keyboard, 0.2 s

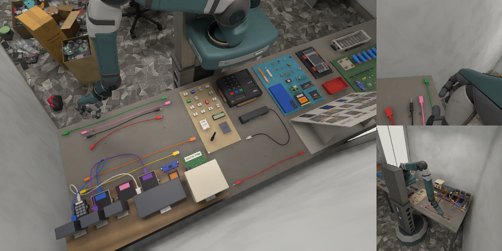R -414 800 358, -13 88 -46, -97 0 26, 11, tips 18 28 107, 17 66 108, 6 43 74. Base. Camera 1690, 3 93 38, 100 -3 0

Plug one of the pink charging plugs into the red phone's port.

> a6 f5 w26 e3
